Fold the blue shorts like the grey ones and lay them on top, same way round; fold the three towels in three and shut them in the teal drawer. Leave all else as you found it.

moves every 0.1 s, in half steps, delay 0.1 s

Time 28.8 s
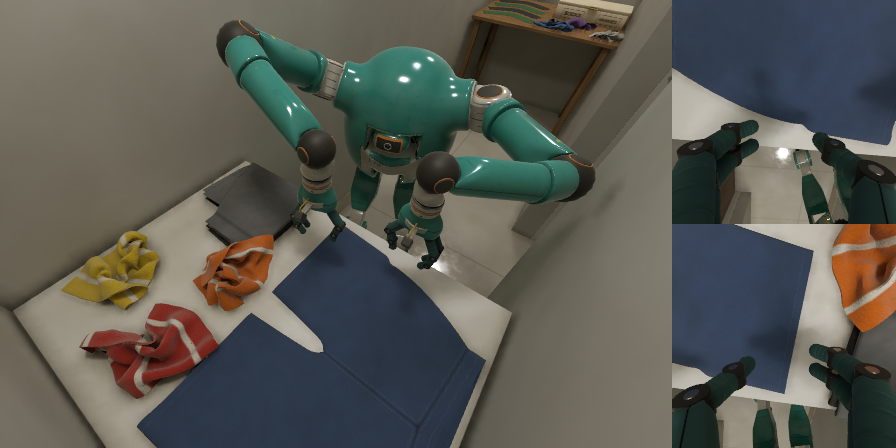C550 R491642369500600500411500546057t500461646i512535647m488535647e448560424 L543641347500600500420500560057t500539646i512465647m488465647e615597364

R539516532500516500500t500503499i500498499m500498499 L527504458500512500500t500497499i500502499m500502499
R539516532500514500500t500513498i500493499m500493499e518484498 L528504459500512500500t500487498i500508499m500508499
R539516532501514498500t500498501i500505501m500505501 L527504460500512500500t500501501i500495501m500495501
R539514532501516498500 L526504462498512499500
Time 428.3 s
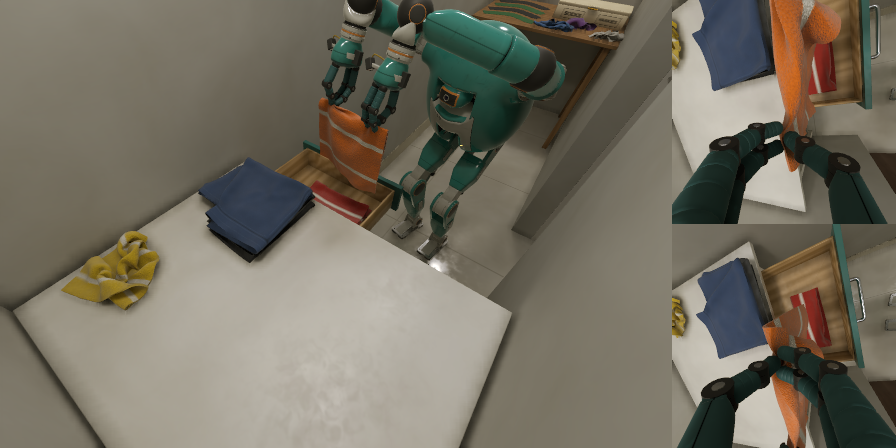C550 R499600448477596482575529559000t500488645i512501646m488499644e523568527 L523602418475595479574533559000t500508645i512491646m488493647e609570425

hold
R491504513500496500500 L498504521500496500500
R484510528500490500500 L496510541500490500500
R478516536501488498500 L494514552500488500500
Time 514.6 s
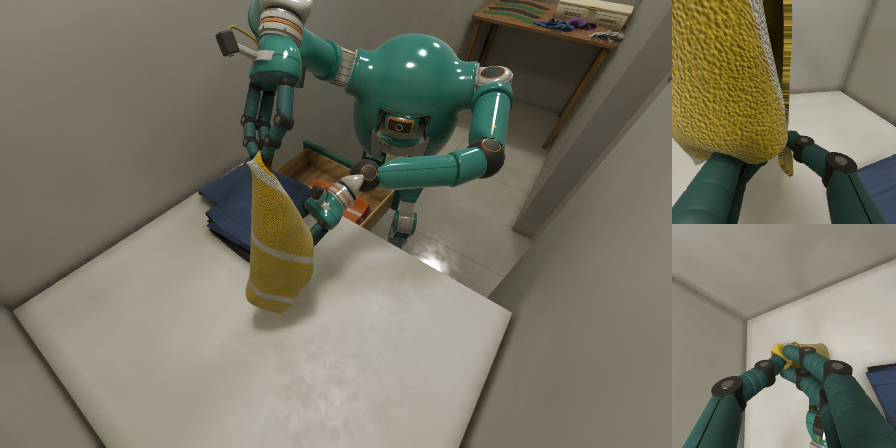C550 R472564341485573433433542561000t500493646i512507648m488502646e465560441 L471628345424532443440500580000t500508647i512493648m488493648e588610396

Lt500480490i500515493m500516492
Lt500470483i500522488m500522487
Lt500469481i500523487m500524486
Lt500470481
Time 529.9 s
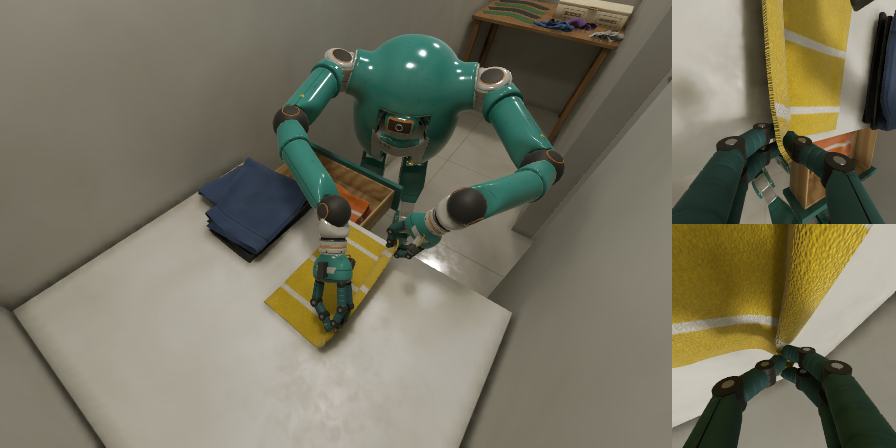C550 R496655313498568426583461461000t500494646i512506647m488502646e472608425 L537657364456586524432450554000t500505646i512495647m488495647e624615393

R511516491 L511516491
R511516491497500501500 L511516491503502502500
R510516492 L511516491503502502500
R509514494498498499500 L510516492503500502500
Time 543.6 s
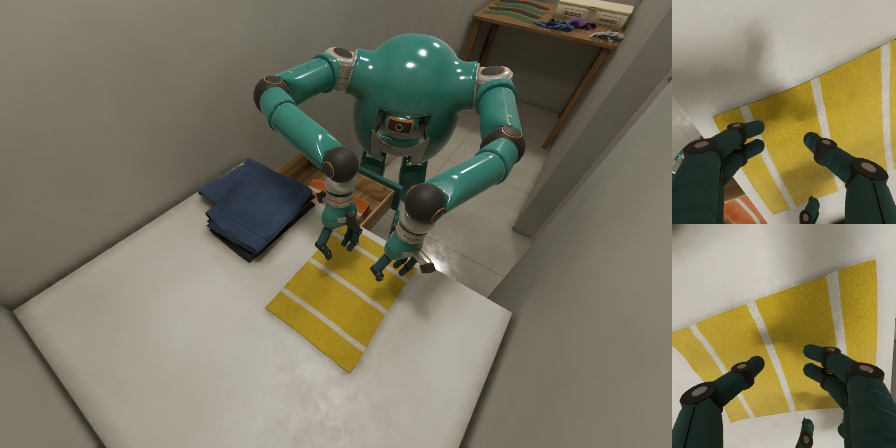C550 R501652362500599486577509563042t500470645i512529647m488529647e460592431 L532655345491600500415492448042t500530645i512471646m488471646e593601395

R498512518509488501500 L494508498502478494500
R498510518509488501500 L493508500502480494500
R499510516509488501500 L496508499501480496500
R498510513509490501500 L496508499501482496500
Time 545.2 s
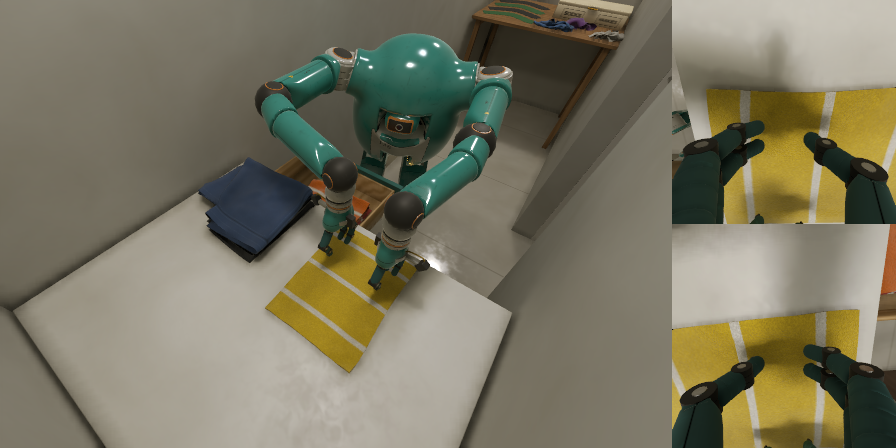C550 R500659369500600500564500577042t500470645i512529647m488529647e460596431 L529661344500600500436500423042t500530645i512471646m488471646e580603399

R500516500 L499516497
R498514499 L498514499
L498508499
R500502500
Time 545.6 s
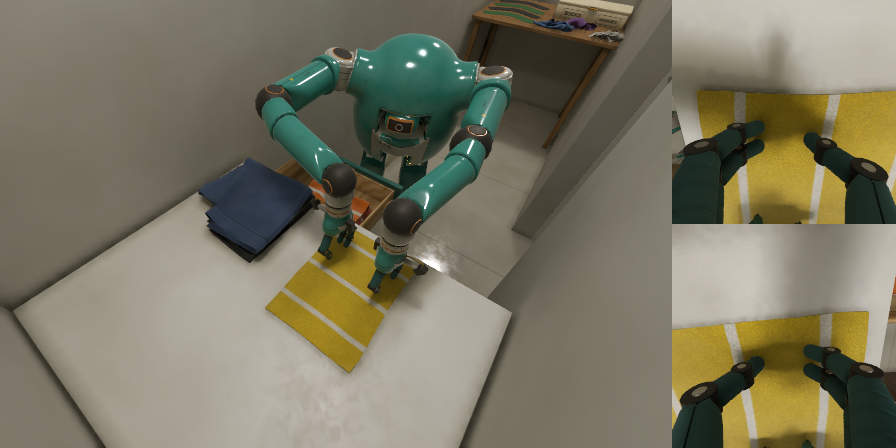C550 R500662369500600500564500577042t500470645i512529647m488529647e460597430 L529664344500600500436500423042t500530645i512471646m488471646e579604400

hold
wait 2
R500502500 L500502500
R500504500 L500506500
R500504500 L500508500
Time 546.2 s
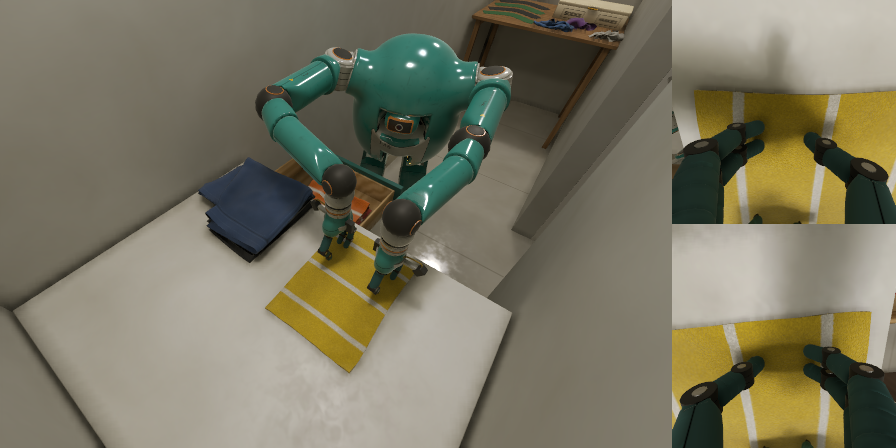C550 R500663369500600500564500577042t500470645i512529647m488529647e460598430 L529665344500600500437500423042t500530645i512471646m488471646e579604400

R500504500 L500506500
L500506500
R499502502 L500506500
R500504500 L500508500
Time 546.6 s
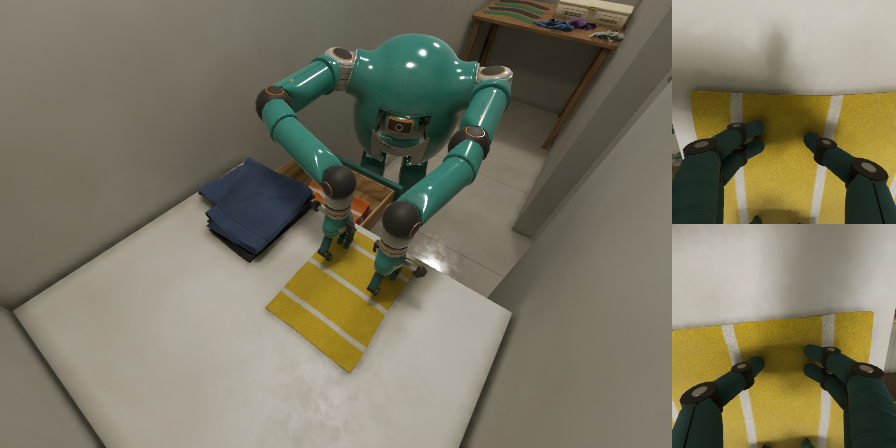C550 R500663369500600500564500577042t500470645i512529647m488529647e460598431 L529666344500600500437500423042t500530645i512471646m488471646e578605400

R500504500 L500508500
R500504500
hold
R500504500 Li500500501
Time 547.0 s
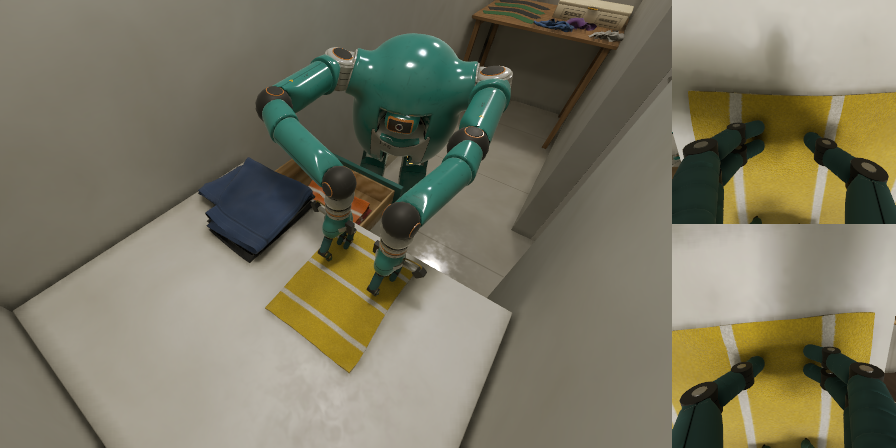C550 R500664369500600500564500577042t500470645i512529646m488529647e460598430 L529666344500600500437500423042t500530645i512471646m488471646e578605401

R500504500 Lm500500501
R500504500
L500508500
R498504499 Lt500499501
Rm500501500
Lm500499500
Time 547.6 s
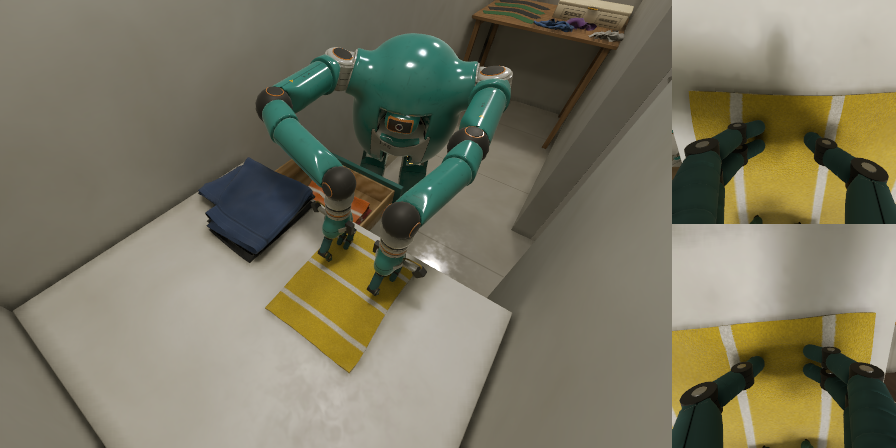C550 R500664369500600500564500577042t500470645i512529646m488529646e460598430 L529666344500600500437500423042t500530646i512472647m488472647e578605400

L498508499
R500504500
Rt500500501 Lt500500499
hold
R498506499498500499500i500501501m500501501 L500508500498500499500
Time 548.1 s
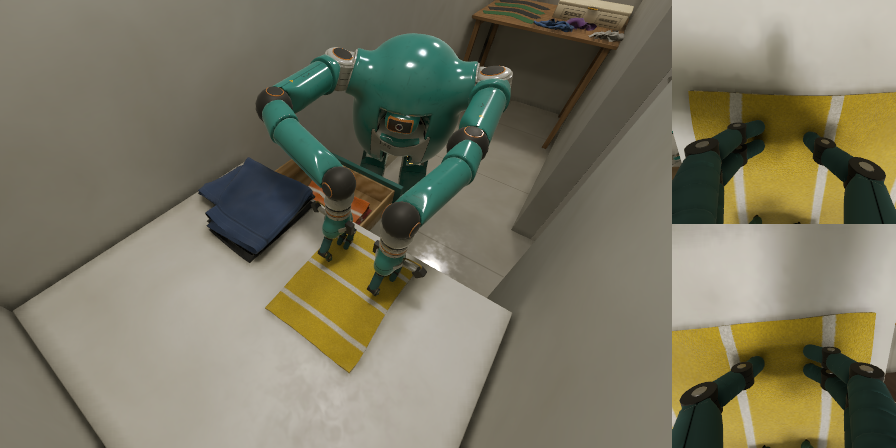C550 R500664369500600500564500577042t500470646i512529646m488529646e460598430 L529666344500600500437500423042t500530646i512471647m488471646e578605401

L500508500497500498500m500499501
R500506500498500499500m500501501 L498506499497500498500
R500506500498500499500t500499500 L498508499498500496500
hold
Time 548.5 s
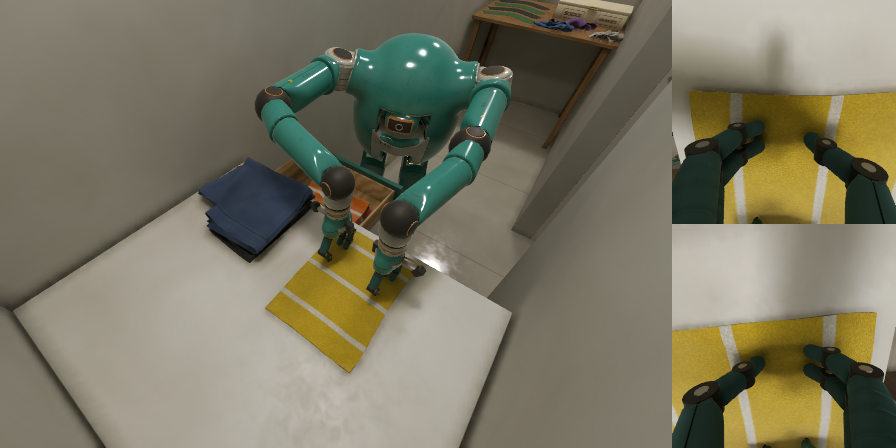C550 R500664369501600499564500577042t500470646i512529647m488529647e459598431 L529666344502600498437499423042t500530645i512471647m488471647e578605401

hold
L500506500i500499500
Rt500500499m500502500
hold
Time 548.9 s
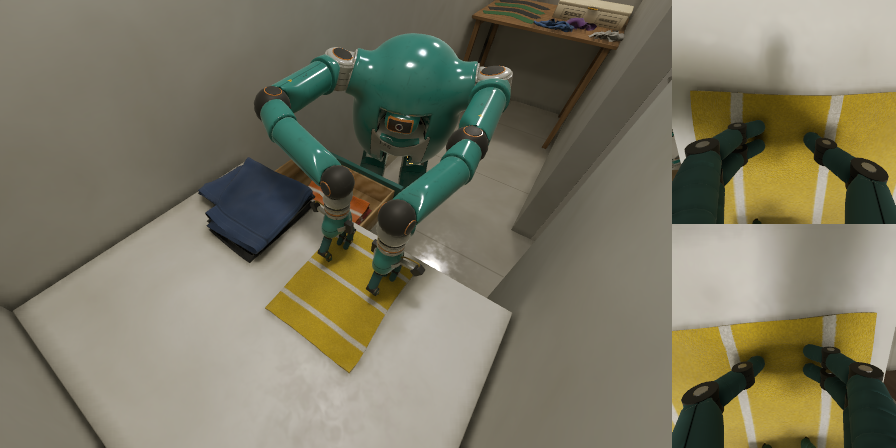C550 R500664369501600498564500577042t500470646i512529647m488529647e459598431 L529666344503600498436500423042t500530645i512471647m488472647e578605400

Li500499500m500498501
Rt500499500 L499508497t500500501
hold
Rt500500501 Li500499500m500497501
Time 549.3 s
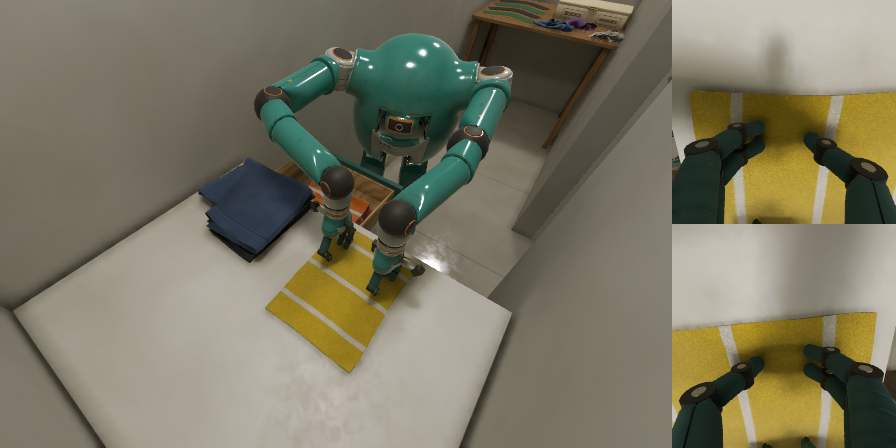C550 R500664369501600498564500577042t500470645i512529647m488529646e459598431 L529666344503600498437500423042t500530646i512471647m488471647e578605401

Lm500497500
hold
R500506500501500498500
Ri500501500 L500506500
R499506497503500499500 Lt500501500
Rt500500499
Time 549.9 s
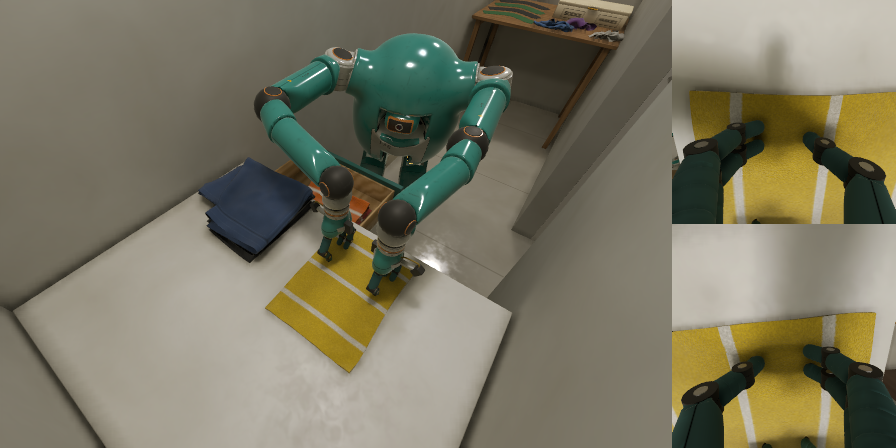C550 R500664369502600499564499577042t500470646i512529647m488529646e459599431 L529666344502600497436500423042t500529646i512471646m488471646e578605400

L501508498502500501500m500498501
Rm500501501
hold
hold
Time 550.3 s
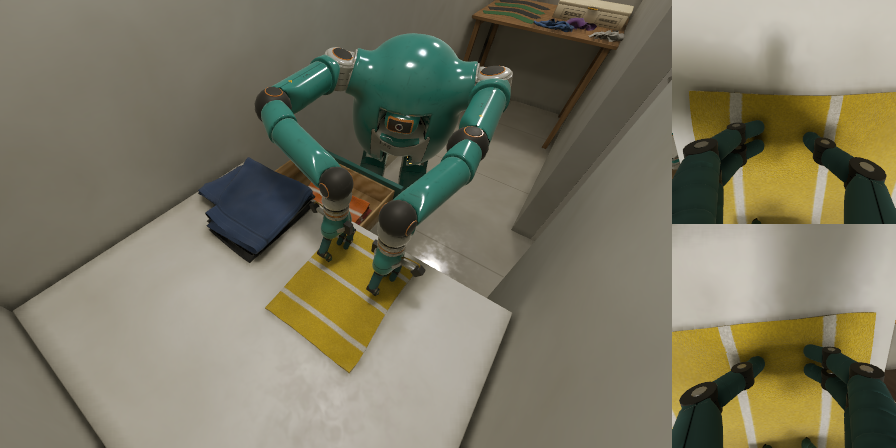C550 R500664369502600500564499577042t500470645i512529646m488529647e460599431 L529666344502600498437500423042t500530645i512471646m488471646e578605401

Lt500501499
R500506500
Rt500499501
Lt500501500
Rt500503501i500497501m500496500 Lt500497501i500503501m500503501
Rt500505500i500495500m500495500 Li500504500m500504500
Rt500505500m500494500 Lt500496500i500505500m500505500
Rt500506500i500494500m500494500 Lt500495500i500505500m500505500
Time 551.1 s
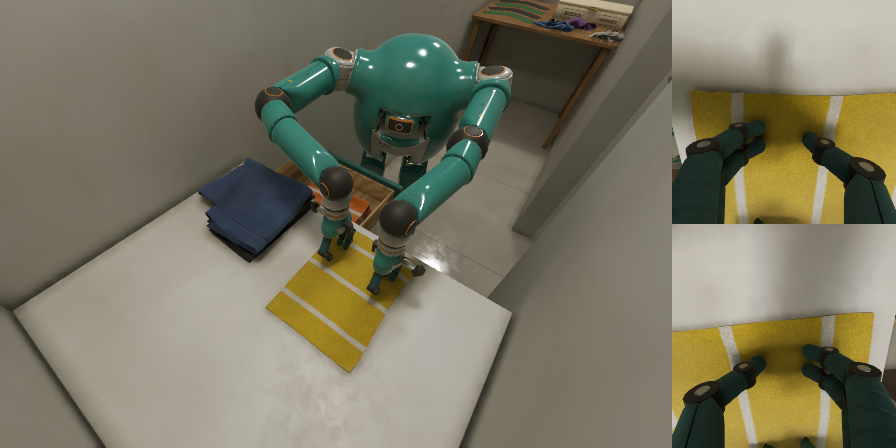C550 R500664369502600500564499577036t500473646i512526647m488525647e459599431 L529666344502600498437500423038t500528646i512473647m488473646e578605401

Rt500505500i500495500m500494500 Lt500495500i500505500m500505500
Rt500505500i500495500m500494500 L498506499t500495500i500505500m500505500
Rt500506500i500495500m500494500 Lt500495500i500505500m500505500
Ri500495500m500494500 L498508499t500495500i500505500m500504500
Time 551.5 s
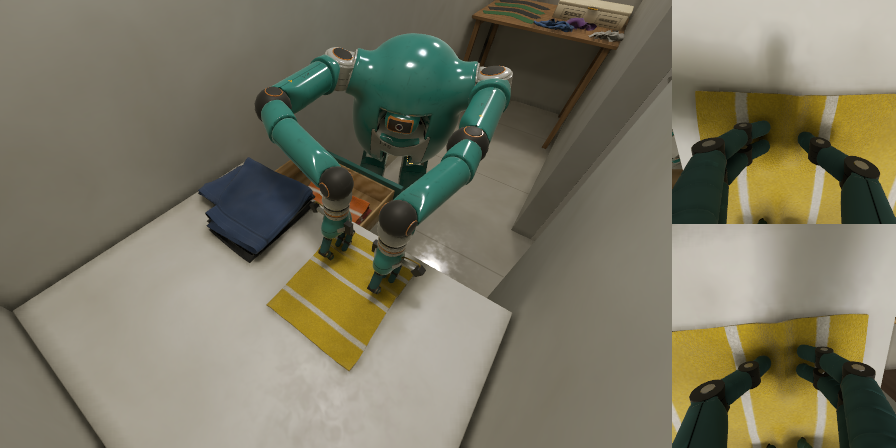C550 R500664369502600500564499577025t500478646i512521647m488519647e459599431 L529666344502600498437500423027t500523645i512478647m488478646e578605401

Rt500506500i500495500m500494500 Lt500495500i500505500m500504500
Rt500506500i500495500m500494500 Lt500495500i500505500m500504500
Rt500506500i500495500m500494500 Lt500495500i500505500m500504500
Rt500506500i500495500m500494500 Lt500495500i500505500m500504500
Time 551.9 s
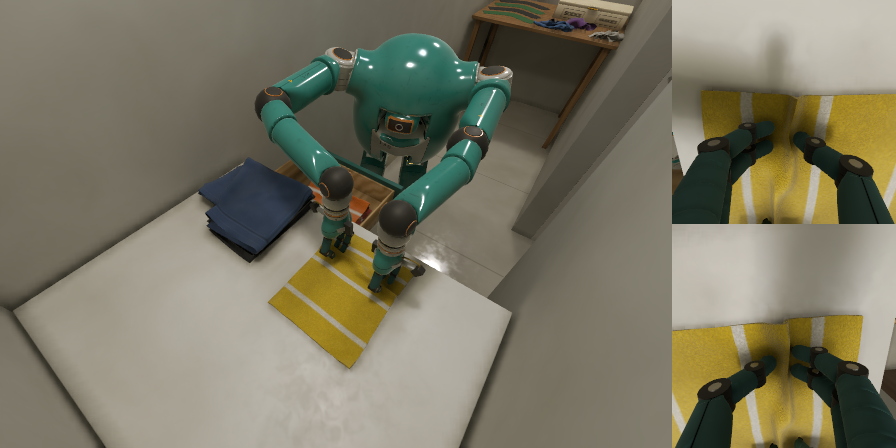C550 R500664369502600500564499577013t500485646i512515647m488513647e459599431 L529666344502600498436500423018t500517645i512483647m488482646e578605401

Rt500506500i500495500m500494500 Lt500495500i500506500m500504500
Rt500506500i500495500m500494500 Lt500495500i500506500m500504500
R500506500t500506499i500495500m500493499 L500506500500500500500t500495500i500506500m500504500
R500506500t500502499i500495500m500493499 Lt500495500i500506499m500504500
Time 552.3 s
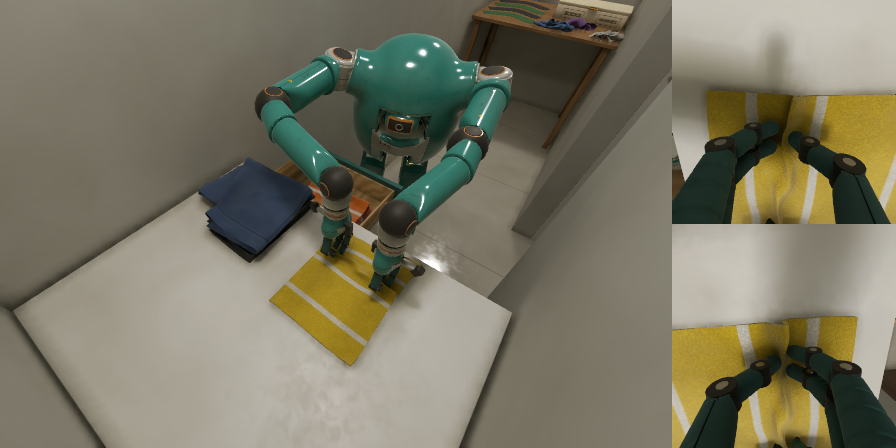C550 R500664369502600500564499577004t500489646i512511647m488508648e459599431 L529666344502600498437499423009t500512646i512488647m488486646e578605400

Rt500501499i500494500m500493499 L501508498t500495500i500506499m500504500
Ri500494499m500497499 Lt500499499i500506499m500505500
Ri500493499 Li500506500m500505500
Ri500493499 Lm500506499
Ri500493499 Lt500499500i500506500m500506500
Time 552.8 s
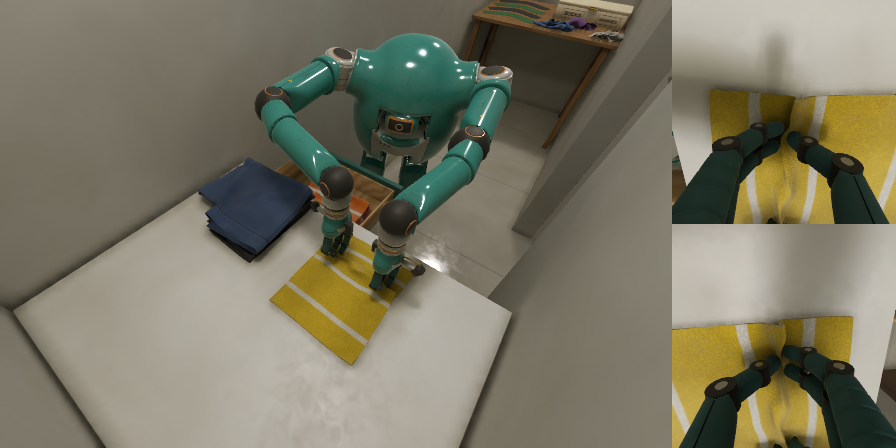C550 R500664369502600500564499577002t500488646i512506648m488507648e459599431 L529666344502600498436499423005t500512646i512493648m488488647e579605400

Rt500508497i500494497m500493497 Lt500499500i500507499m500506500
Rt500518491i500487493m500485493 Lt500495498i500506497m500505498
Rt500528484i500479488m500478488 L499508497t500482492i500514493m500513494
Rt500529483i500478487m500477487 Lt500473485i500521488m500521489
Lt500471483i500523487m500521489
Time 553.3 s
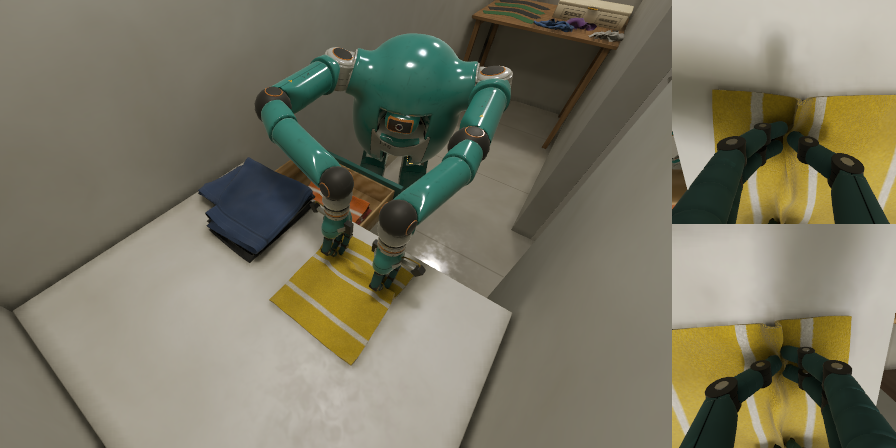C550 R500664369502600500564499577000t500490645i512504646m488505646e459599431 L529666344502600498436499423000t500510645i512496647m488494645e578605400

hold
R498506499
hold
L502508501
hold
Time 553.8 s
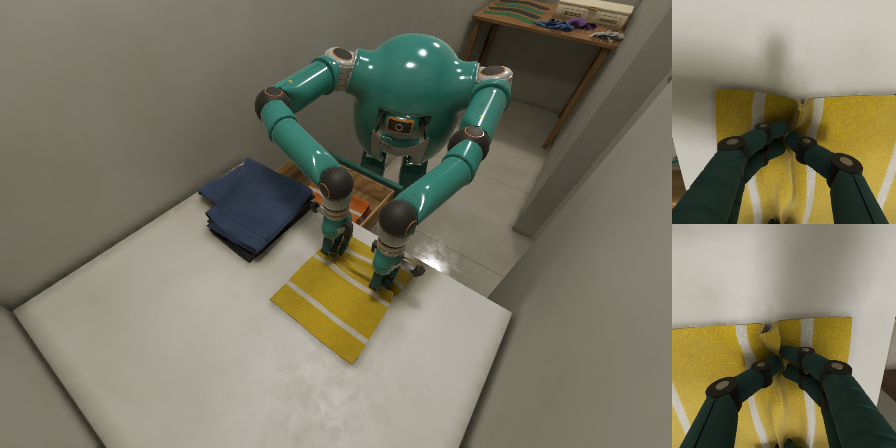C550 R500664369502600500564499577000t500490645i512504646m488504646e459599431 L529666344502600497436499423000t500510645i512497646m488495645e579605400

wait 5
R498508499
hold
R498506499
L501510498
hold
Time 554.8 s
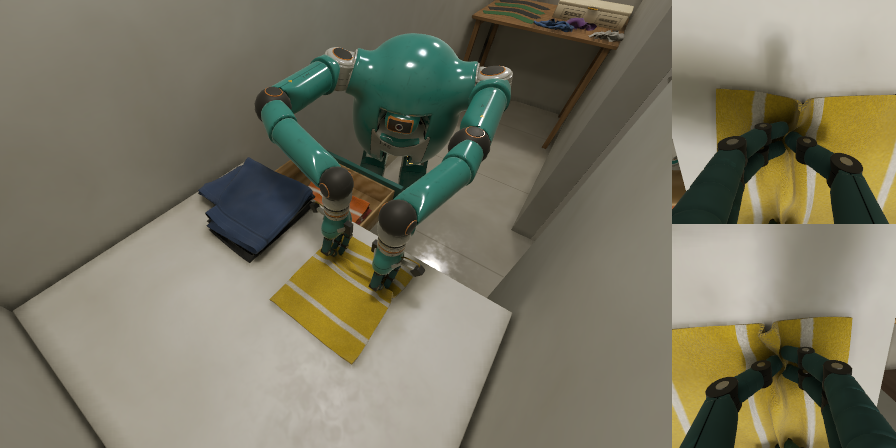C550 R500664369502600500564499577000t500490645i512504646m488504646e459599431 L529666344502600497436499423000t500510645i512497646m488495645e578605400

L502508501
hold
hold
hold
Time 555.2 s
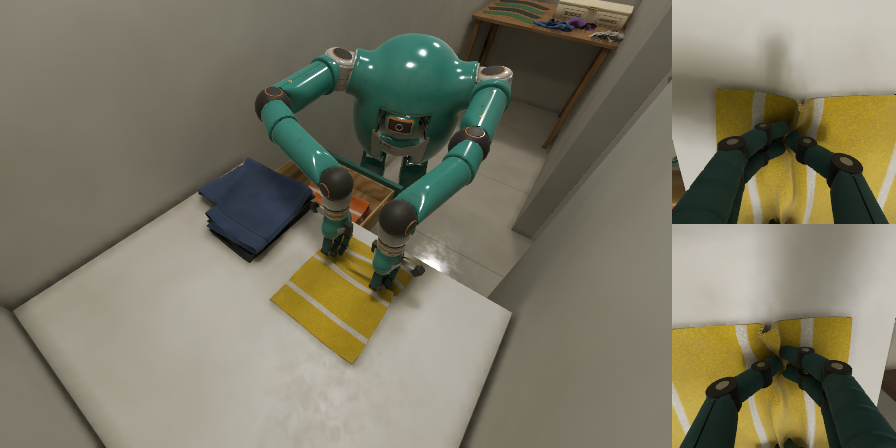C550 R500664369502600500564499577000t500490645i512504646m488504646e459599431 L529666344502600497436499423000t500510645i512497646m488495645e579605400

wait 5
R498494499499500502500 L502494501502500501500
R498480499498500503500 L502480501501500503500
R499470497497500505500 L503470499501500503500
R501466498498500506500 L503466502502500504500
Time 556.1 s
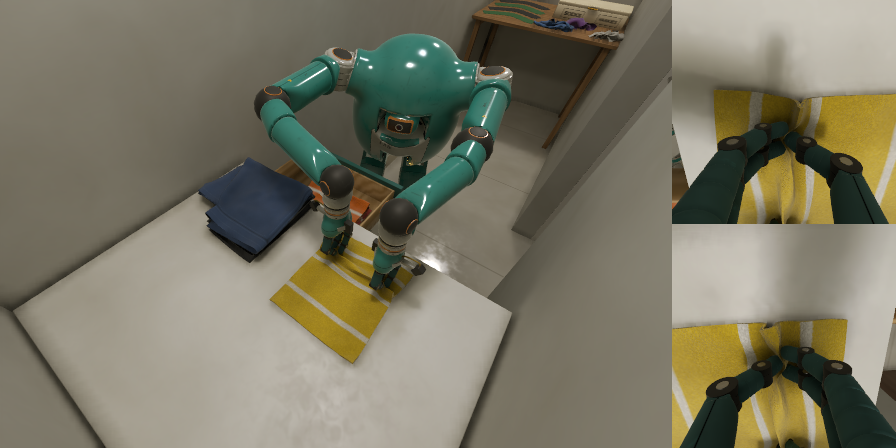C550 R500661369501600499564501577000t500491645i512504646m488504646e459596431 L529664344501600497436498423000t500509645i512497646m488495645e582603399

R500466500498500506500 L502464501499500504500
R498464499497500505500 L501464498498500503500
R498462499496500502500 L500462500498498503500
R498460499496498502500 L500460500497498505500
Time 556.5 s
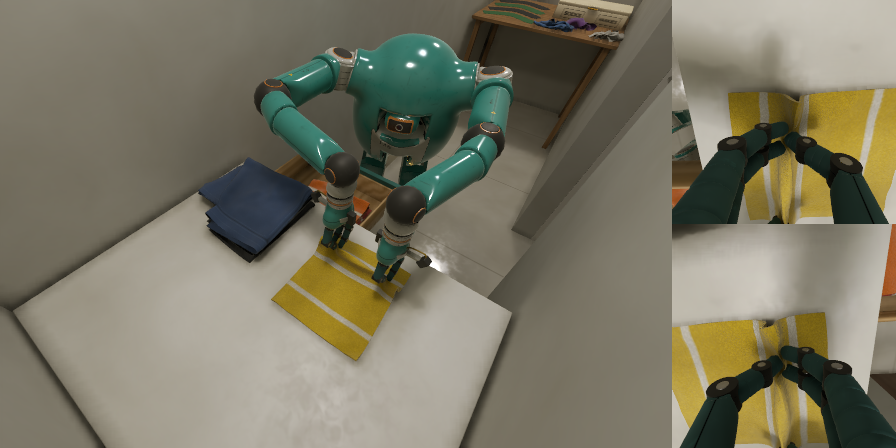C550 R500653368497600496563505577000t500491645i512504646m488504646e460592431 L529656344498600497437496423000t500509645i512497646m488495645e586599397

R499460497495498504500 L500458500495498504500
R499458497495498504500 L500458500495498504500
R497458498497498505500 L500458500497498505500
R497456498497498505500 L500458500497498505500
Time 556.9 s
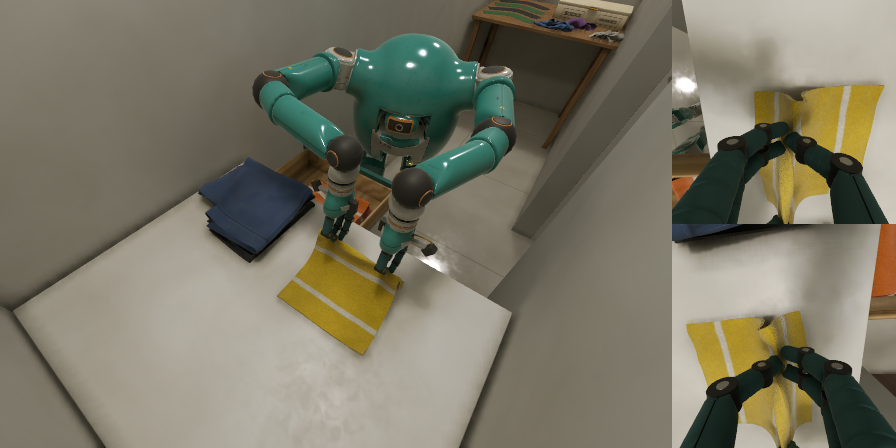C550 R499644368494600493562509578000t500491645i512504646m488504646e460587432 L529646344495600493438491422000t500509645i512497646m488495645e590595396

R499456497495498504500 L500456500495500504500
R499456497495498504500 L500456500495500504500
R498456499495498504500 L502456501495498504500
R498454499495498504500 L502456501495496504500
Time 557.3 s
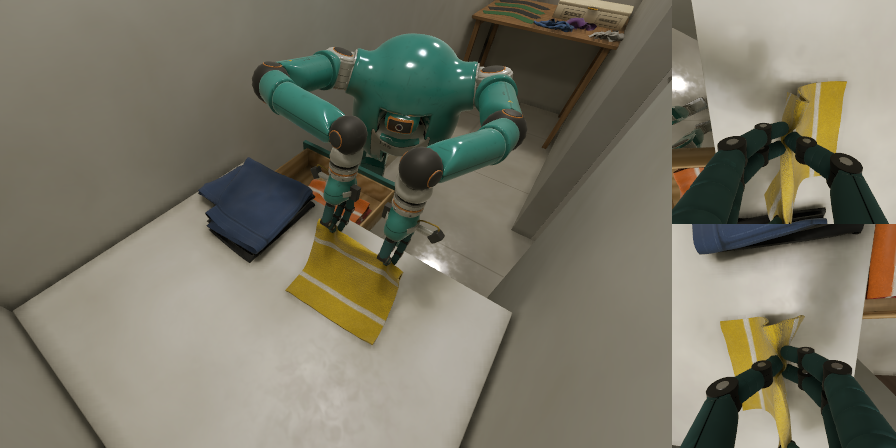C550 R499633367491599488560515578000t500491645i512504646m488504646e460582433 L529635344491599489439486422000t500509645i512497646m488495645e593590396

R500454500495498504500 L502456501496496502500
R500456500495496504500 L501456503496496502500
R500458500497496505500 L502456504495496504500
R500456500498496503500 L504456505497496505500
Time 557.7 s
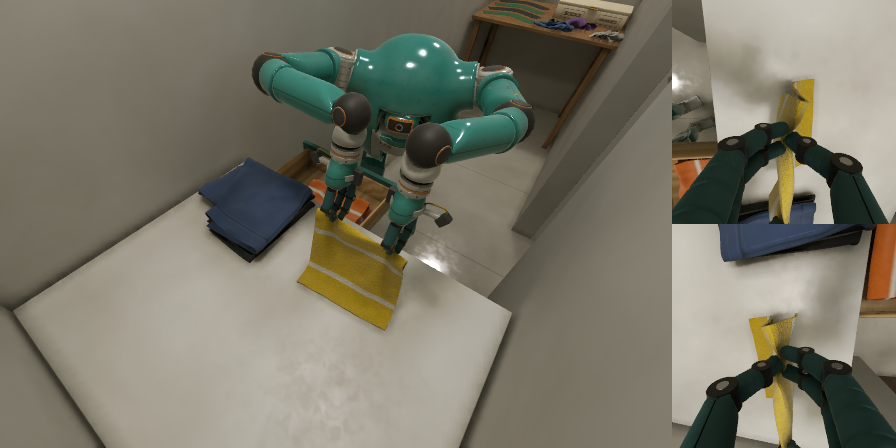C550 R498625367489598485558519579000t500491645i512504646m488504646e461578434 L529627344490598485442482421000t500509645i512497646m488495645e595585396

R501456498496496502500 L504458505498496503500
R498458499495496504500 L504460505496496502500
R500460500495496504500 L504460505496496502500
R502460501496496502500 L505460506496494502500
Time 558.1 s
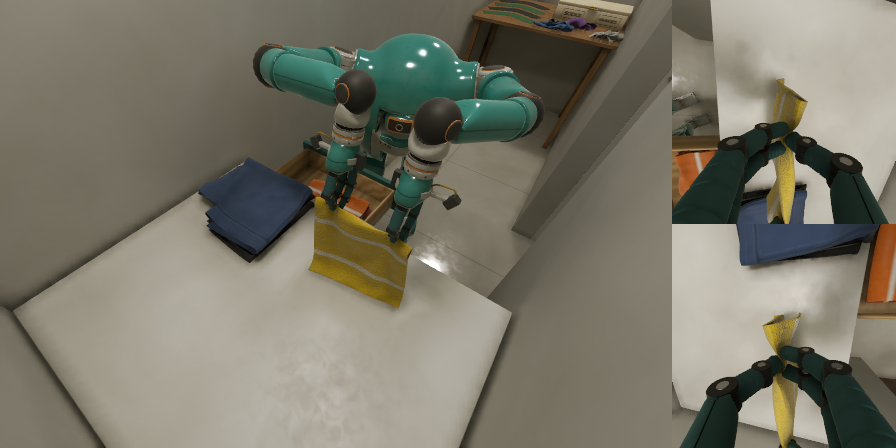C550 R498615367487597481555523580000t500491645i512504646m488504646e463573435 L530617345488598482445478420000t500509645i512497646m488495645e597580397

R502462501498496503500 L507462507496494502500
R502466501498496503500 L506464509498496503500
R505468503496496502500 L506468509499496502500
R504468505497496501500 L508468510497496501500
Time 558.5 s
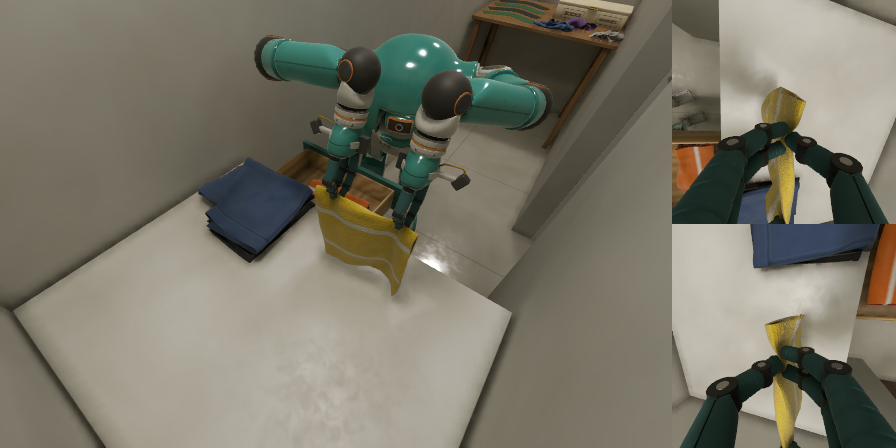C550 R499607367486597479552526582000t500491645i512504646m488504646e464570436 L531609347486597479448475418000t500509645i512497646m488495645e599576398

R504470505499496502500 L508470510497496501500
R505474506499496502500 L509474508499496502500
R505484503 L504484505
hold
